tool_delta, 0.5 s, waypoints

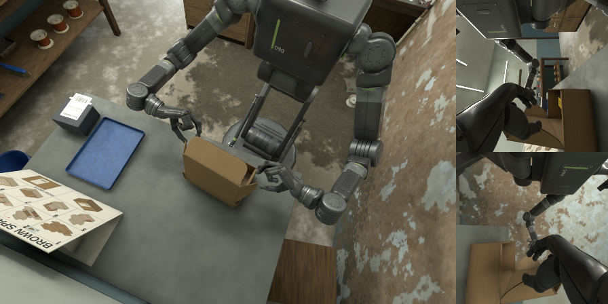R -101 742 390, 42 53 -73, 90 -34 28, 34, tips 14 22 124, 24 72 126, 6 71 125, -9 40 66, -22 39 60. L 141 744 240, -85 53 4, 16 33 -93, 34, tips 15 -23 124, 24 -71 126, 6 -72 125, -10 -41 64, -22 -39 59. Base. Camera 900, 4 91 41, 100 -4 0

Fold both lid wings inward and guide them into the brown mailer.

R464485505489528502499t500499500i500499500m500500500r500500500l500500500 L468514501514530500501t500500500i500500500m500500500r500501501l500500500
